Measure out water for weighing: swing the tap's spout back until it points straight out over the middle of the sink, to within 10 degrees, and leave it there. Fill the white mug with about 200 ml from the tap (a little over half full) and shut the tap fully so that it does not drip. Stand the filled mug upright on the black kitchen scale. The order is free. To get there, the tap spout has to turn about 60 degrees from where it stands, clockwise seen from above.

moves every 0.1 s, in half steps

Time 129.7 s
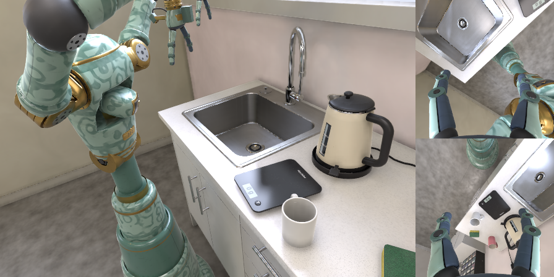C533 R479547408500600500538500592083t500451596i500549597e439516361 L492542483500600500462500408083t500550596i500451597e445517520

R496498498 L496498498
L497498501
L501502507499496497500
L509508521499488493500
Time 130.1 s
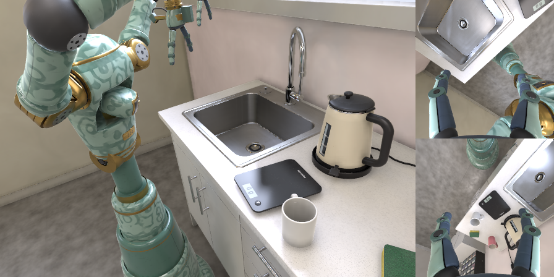C533 R479547408500600500538500592083t500451596i500549597e439516361 L493542484501600499464500407083t500550596i500451597e444518521

L517514537497480490500
L525522549495474487500
L532534560493468484500
L537544567494464483500
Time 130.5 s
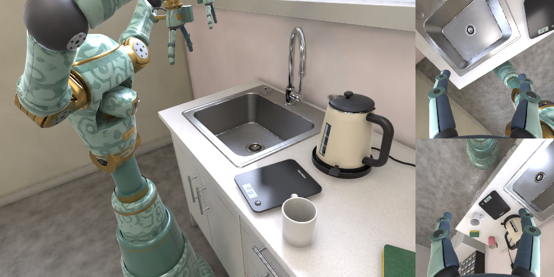C533 R479547408500600500538500592083t500450596i500549597e439516361 L500549496512599496485498401083t500550596i500451597e443525527

R496500498 L543554569496464483500
L546566566496464483500e508562527
L551578560499464482500e517574526
L557584547500468483500e527578519
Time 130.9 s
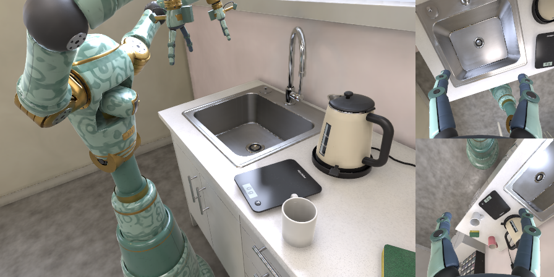C533 R479547408500600500538500592083t500450596i500549597e439516361 L510562509524597498508496400083t500550596i500451597e444538533

L561586529502474484500e535572510
L565584511506480481500e542570502
L568576493510484480500e550564494
L568564476513490477500e553548487
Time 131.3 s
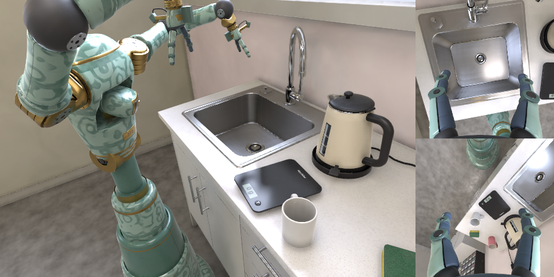C533 R479547408500600500538500592083t500450596i500549597e439516360 L527582512538592508525498403083t500550596i500451597e452553533

L568550465516496476500e554536479
L566532455517502474500e555530475
L563518450518506473500e554526472
Re503498503 L555504449518508473500e548510472
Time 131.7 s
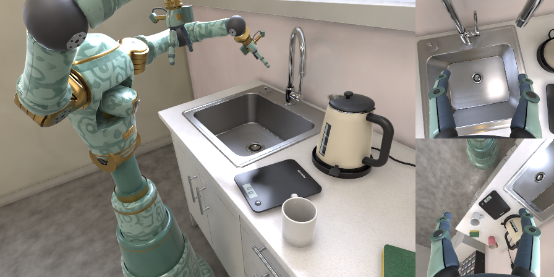C533 R479547408500600500538500592083t500450596i500549597e439516360 L543589502555582518523505403083t500550596i500451597e464560528

L547494452517510474500e543500474
Re502500505 L542486455517510474500e537494474
L531486461515508480500e532494479
L520486472510506485500e524496484
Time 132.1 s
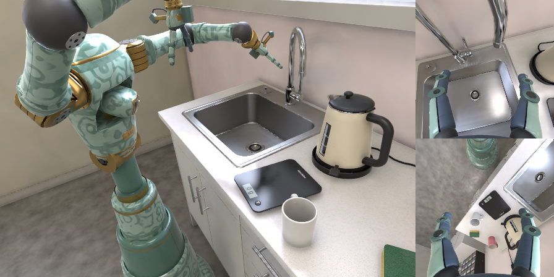C533 R479547408500600500538500592083t500450596i500549597e438516361 L552586493569569522518513403083t500550596i500451597e471559523

L511490483506504490500e515498489
L504494491e509498495
L497498497501502498500e505500498
Le504500500
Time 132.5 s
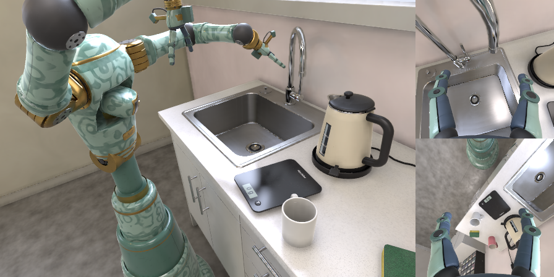C533 R479547408500600500538500592083t500450596i500549597e438516361 L553585492572566522517514402083t500550596i500451597e473559522

hold
hold
L498496499
R496502498e510516497
R496506498e517528494 L496496498
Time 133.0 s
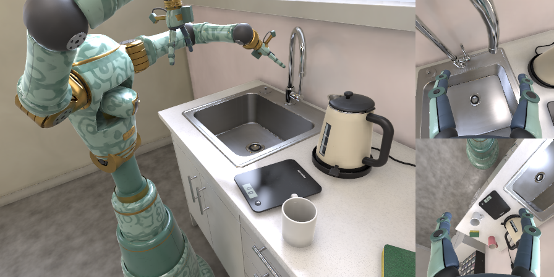C533 R479547408500600500538500592083t500450596i500549597e439517360 L553585492572566522517514402083t500550596i500451597e473559522

R496510498e517532494 Le503508497
R496514498e514532497 Le503510497
R496518498e513534499 Le503514497
R496520498e513536499 Le503518497
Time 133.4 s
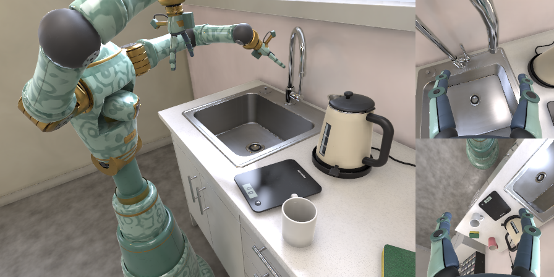C533 R479551408500600500538500592083t500450596i500549597e442524359 L553585492572566522517514402083t500550596i500451597e473561522

R496522498e513540499 Le506520496
R496526498e513544499 L496496498e506522496
R496530498e513546499 Le507526494
R496532498e513548499 Le507528494
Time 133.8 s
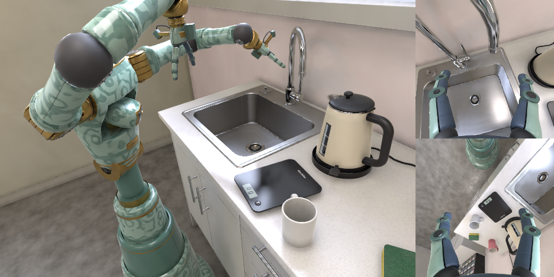C533 R479557408500600500538500592083t500450596i500549597e444533359 L553585492572566522517514402083t500550596i500451597e473566522

R496536498e513550499 Le509528493
R496538498e512552498 Le509530493
R496538498e513552501 Le510530491
R496540498e513554499 Le510530491
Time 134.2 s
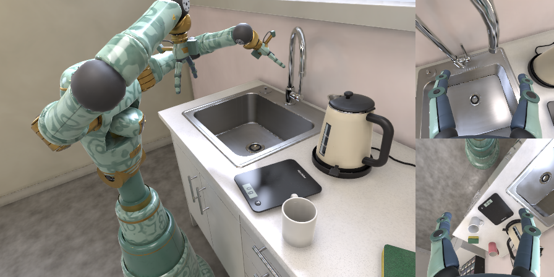C533 R479565408500600500538500592083t500450596i500549597e447544358 L553585492572566522517514402083t500550596i500451597e474573521

R496542498e513554499 Le510528491
R496544498e512554498 Le511530489
R496544498e512554498 Le513532490
R496544500e513554499 Le513528488
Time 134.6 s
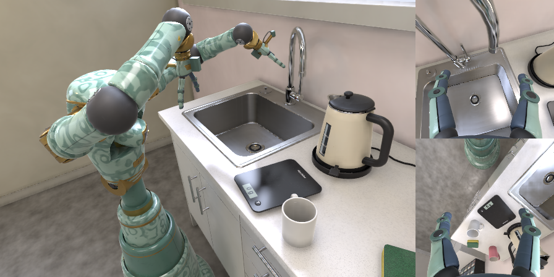C533 R479575408500600500538500592083t500450596i500549597e449556358 L553585492572566522517514402083t500550596i500451597e476580519

R496540500e511550500 Le513526488
R496540498e511552500 Le513528488
R496540498e511552500 Le514528486
R496542498e511552500 Le514528486
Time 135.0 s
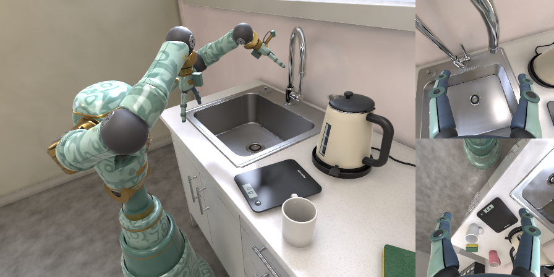C533 R479585408500600500538500592083t500450596i500549597e451567357 L553585492572566522517514402083t500550596i500451597e478586517

R496540498e511552500 Le515528484
R496540498e513552501 Le515526484
R496538498e511550500 Le513524484
R496536498e510548502 Le513524484
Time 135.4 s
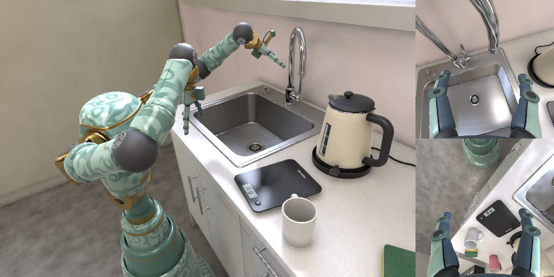C533 R479594408500600500538500592083t500450596i500549597e454578357 L553585492572566522517514402083t500550596i500451597e481592515

R496534498e510546502 Le514526482
R496530498e509542504 Le514524482
R496528500e507536503 Le513520484
R496526500e506530500 Le510516487
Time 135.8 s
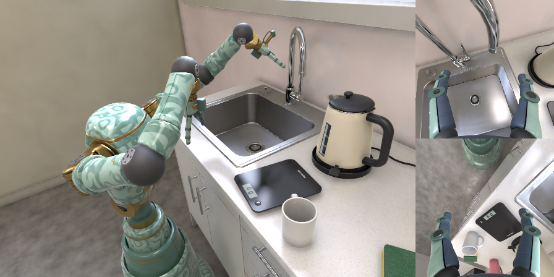C533 R479600408500600500538500592083t500450596i500549597e455587358 L553585492572566522517514402083t500550596i500451597e483597512

R496522498e504524500 L496500498e509512489
R496520498e503522499 Le506510490
R498516499e503518499
R498512499e503514499
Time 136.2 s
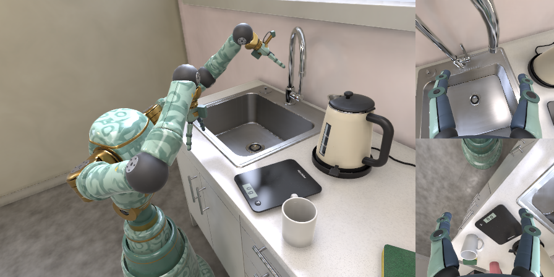C533 R479605408500600500538500592083t500450596i500549597e456591357 L553585492572566522517514402083t500550596i500451597e484599510

R496508498e503512499
hold
hold
hold
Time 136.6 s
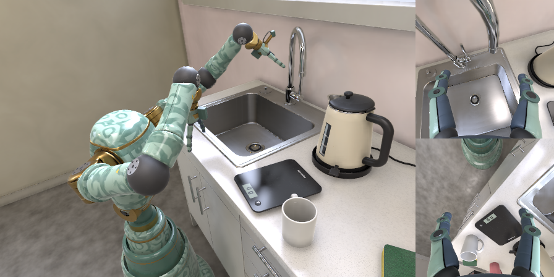C533 R479606408500600500538500592083t500450596i500549597e456592357 L553585492572566522517514402083t500550596i500451597e485600509

hold
L502502496502494496500
L507502494501488492500
L511504489503480488500
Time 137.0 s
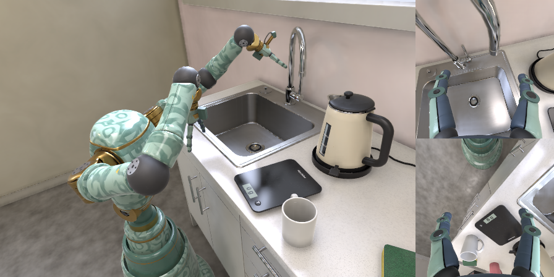C533 R479606408500600500538500592083t500450596i500549597e456592357 L554586492572564526522514403083t500550596i500451597e485600509

L513506488504474484500
L518508488503470482500
L521508487504468480500
L519508484504468480500
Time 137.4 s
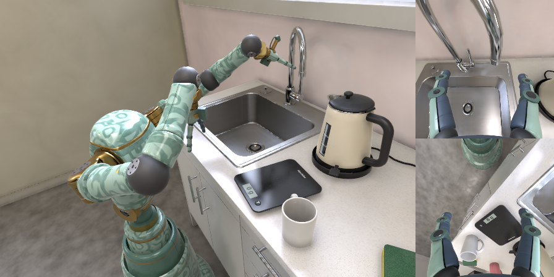C533 R479606408500600500538500592083t500450596i500549597e456592357 L558587489573554543544512411083t500550596i500451597e488600505

L519508486503468482500
L520508489504468480500
L521508487504468480500
L519508486503468482500
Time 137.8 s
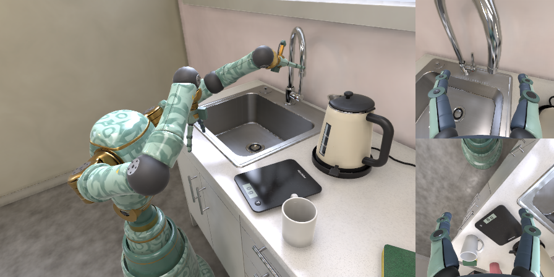C533 R479606408500600500538500592083t500450596i500549597e456592357 L564589487566541563568506427083t500550596i500451597e493601498

L516508487503470482500
L512504492503478486500
L507502494501486492500
L502500496500492496500
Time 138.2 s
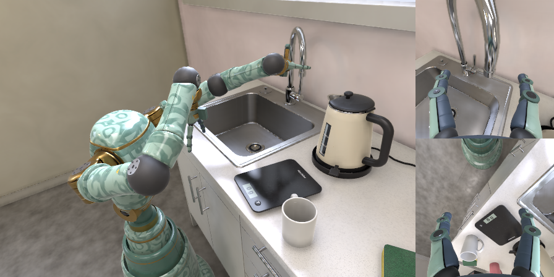C533 R479606408500600500538500592083t500450596i500549597e456592357 L567591485558535573578500438083t500550596i500451597e496601491

hold
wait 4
L494496498
L493496497
hold
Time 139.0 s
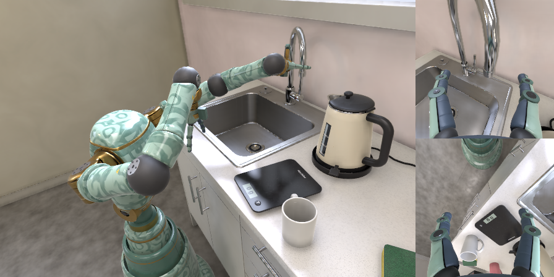C533 R479606408500600500538500592083t500450596i500549597e456592357 L567590485558535574579500438083t500550596i500451597e496601490

hold
hold
R492502493 L504504512
R488502482e486498481 L512510529
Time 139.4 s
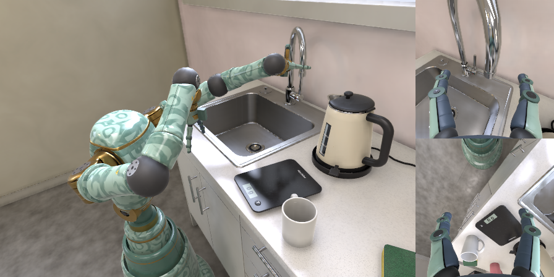C533 R478607407500600500538500592083t500450596i500549597e456592357 L568591487558535574579500438083t500550596i500451597e496601491

R483504472e473492470 L522518548503502499500e498508516
R477506461e465490460 L519522560
R472508452e454490453 L483514553500508500500
R469510444e443490449 L443506539500516500500
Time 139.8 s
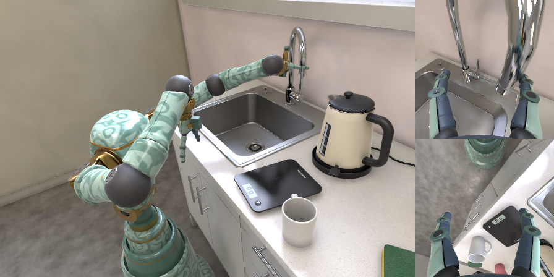C533 R474609398500600500538500592083t500450596i500549597e448590348 L568595498562534571575500434083t500551596i500451597e493604498

R465510438e437492448 L423498536500520500500
R465510438e433494451 L418498536500520500500
R467510439e433496458 L421498541500520500500t500494503
R468510440e433500462 L426498550500520500500t500492504
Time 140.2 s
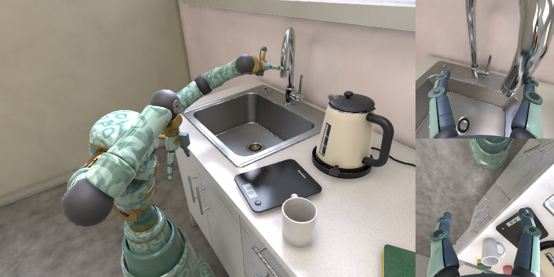C533 R467611384500600500538500592083t500450596i500549597e433588338 L551595505572534560564501423083t500556593i500451597e481609517

R468510442e441512465 L434498557500520500500t500490504
R469510444e449524466 L439500564500520500500t500490504
R474510448e459526473 L445500566498520499500t500492503
R479508457 L451498567500520500500t500494502
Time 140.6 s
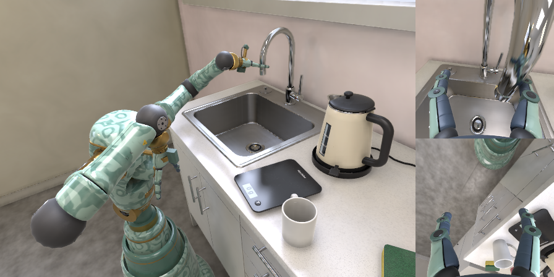C533 R461613373500600500538500592083t500450596i500549597e421592331 L539595519581534548551500414083t500547597i500451597e465616529

R484506470 L464498557500516500500t500497502
R488502482 L477498540500510500500t500499501
R493500491 L487498521500506500500
Lt500501499
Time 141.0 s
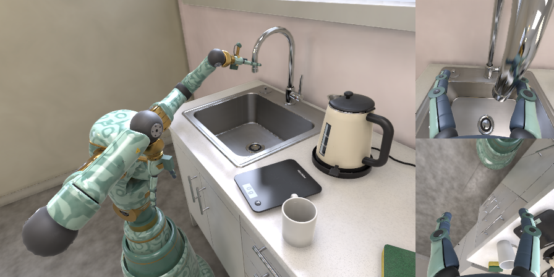C533 R459614369500600500538500592083t500450596i500549597e417595328 L535595526584534542544501410083t500545598i500451597e456621532

Lt500502499
Lt500504498
hold
hold
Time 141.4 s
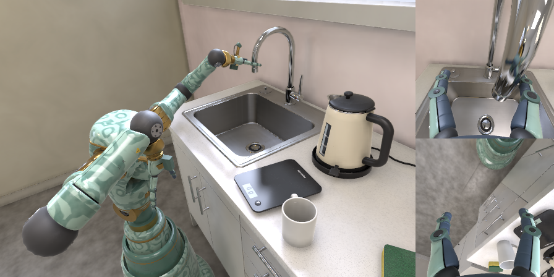C533 R459614369500600500538500592083t500450596i500549597e417595328 L535595526584534542544501410083t500549596i500451597e456621532

R496498498
hold
R496498500
R496498500
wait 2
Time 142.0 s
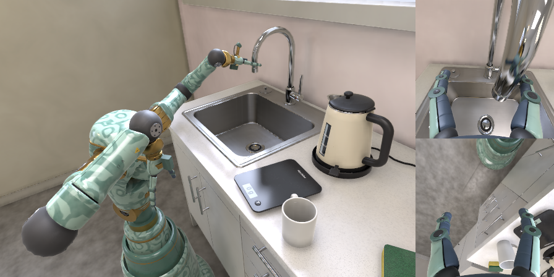C533 R459614369500600500538500592083t500450596i500549597e417595328 L535595526584534542545501410083t500549596i500451597e456621532

L485492490
R497500497 L471486475
L455478458
L445474439499502502500
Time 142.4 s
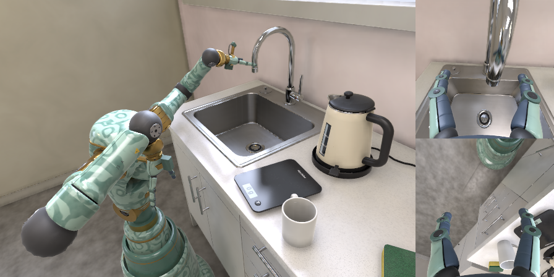C533 R459614369500600500538500592083t500450596i500549597e417595328 L529593521584534542544501410083t500549596i500451597e456620532

L463484420500512504500
L488500407502520505500
L507510399501524507500
L517514399501526509500
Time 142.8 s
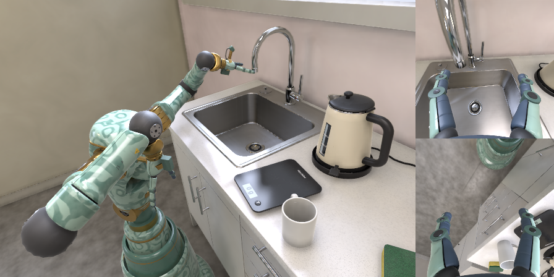C533 R459614369500600500538500592083t500450596i500549597e417595328 L526593499588538529530503405083t500549596i500451597e463616529

L521516401503526510500
L521518401503526510500
L521516401501526509500
L521516401501526507500e547476463
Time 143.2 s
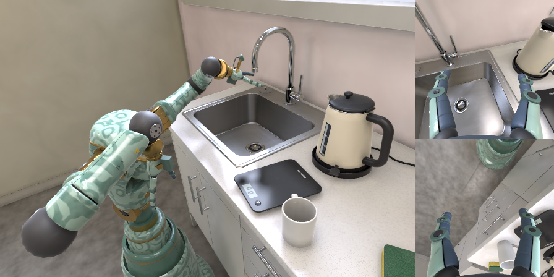C533 R459614369500600500538500592083t500450596i500549597e417595328 L532597477589544512511506401083t500549596i500451597e473611523

L521516401501528507500e544474460
L518516402501528509500
L518518402501526509500
L517518401503526508500
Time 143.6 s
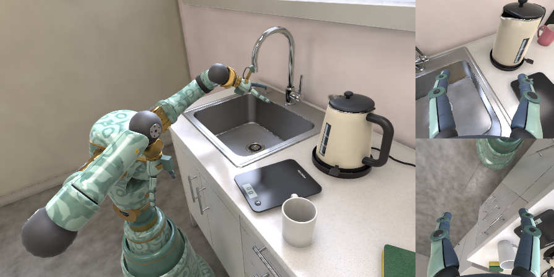C533 R459614369500600500538500592083t500450596i500549597e417595328 L536601457587549497493507401083t500549596i500451597e483606514

L513518399503526508500
L508518400501526509500
L504520400501528509500e534488443
L499522400501528509500e530488441
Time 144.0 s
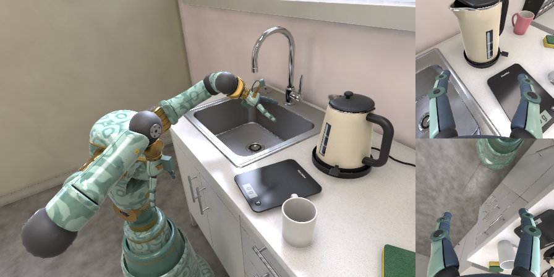C533 R459614369500600500538500592083t500450596i500549597e417595328 L539606432581555479470507405083t500549596i500451597e492604501

L497522402501526507500
L492524402501526507500
L488524402501526509500
L483526403503524510500
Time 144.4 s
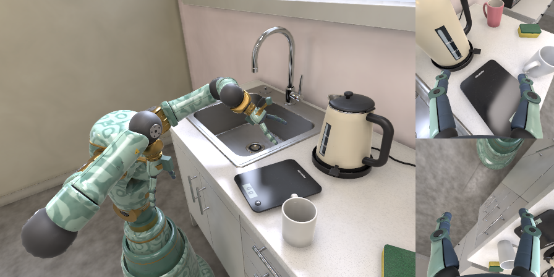C533 R459614369500600500538500592083t500450596i500549597e417595328 L537612410571561465452506413083t500549596i500451597e498604487

L481528404501524507500e518504430
L476526404501526507500e513504430
L474528405501524509500e509504430
L473528407501524509500
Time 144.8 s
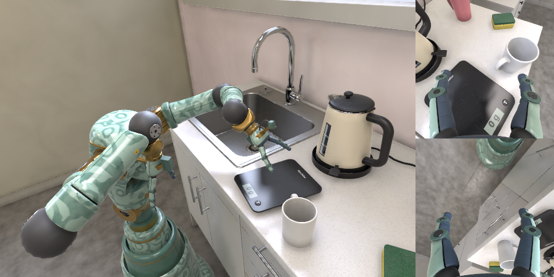C533 R459614368500600500538500592083t500450596i500549597e417595328 L532618388560565453436503423083t500549596i500451597e501604472

L473526411501524507500
L475524419501522507500
L480518438500516504500
L485510462499510502500
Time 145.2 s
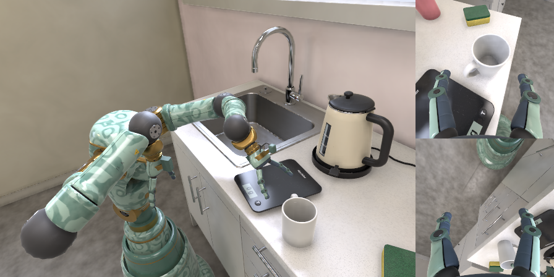C533 R459614368500600500538500592083t500450596i500549597e417595328 L527623372550568446426501433083t500549596i500451597e501607458

L492504482
L496500494500502500500
hold
L498498504
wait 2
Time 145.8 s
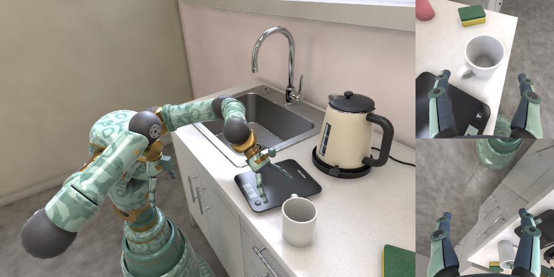C533 R459614368500600500538500592083t500450596i500549597e417595328 L527624370549568445425501434083t500549596i500451597e501607455

hold
R498498504
R498498506 L500498506
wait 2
L498500504
hold
L499498502
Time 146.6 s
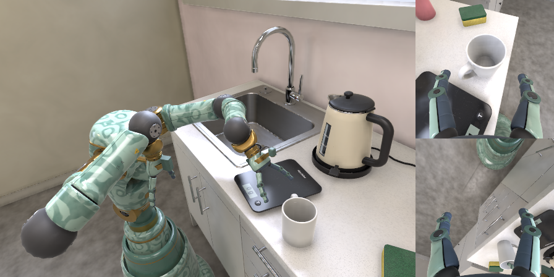C533 R458614369500600500538500592083t500450596i500549597e417594328 L527624371549568446425501434083t500549596i500451597e501608456

L504504495
L509514489499500502500
L519526480
L527532472
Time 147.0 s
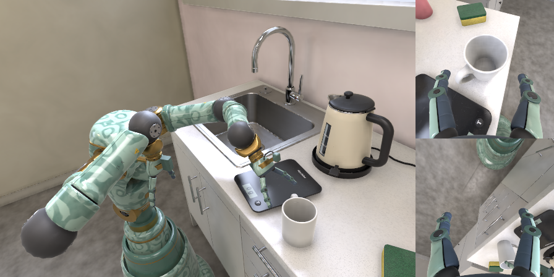C533 R458614369500600500538500592083t500450596i500549597e417595328 L530627368548569445425500434083t500549596i500451597e501610453

L527536470e493516465
L525536471498500499500
R498498504 L518528477
L512520486
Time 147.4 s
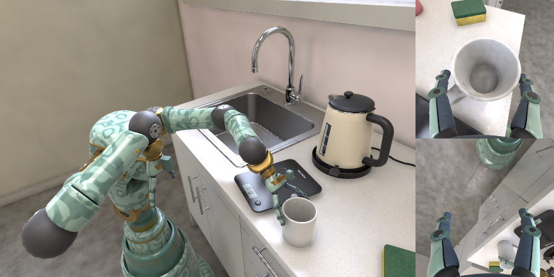C533 R458614369500600500538500592083t500450596i500549597e417595328 L535635361548568445425500434083t500549596i500451597e499613446

L507510494
L503504499
hold
hold
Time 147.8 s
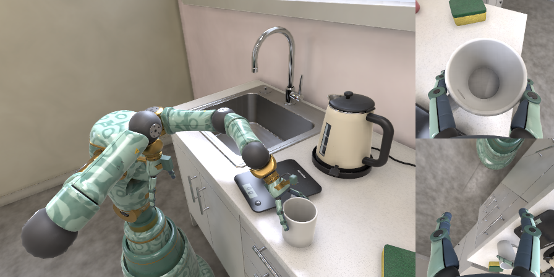C533 R458614369500600500538500592083t500450596i500549597e417595328 L536636360548568445425500434083t500550596i500451597e499614444

Lt500499500i500504500
Li500505500
Li500505500
Li500504500
Li500504500
Li500504500
Li500504500
Lt500493502i500508501
Lt500480504i500527500
